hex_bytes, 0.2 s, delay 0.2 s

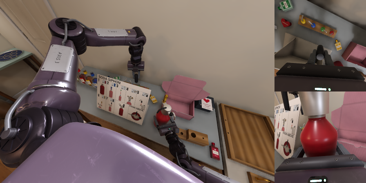R 172 617 260, -21 17 96, 98 0 21, 93. L -8 476 517, 0 100 0, 100 0 -7, 26. Base. Camera 725, 0 79 62, 100 0 0

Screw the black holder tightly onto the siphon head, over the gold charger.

8008008008008008003FC75F9215AC7FF80565DFF3800800800
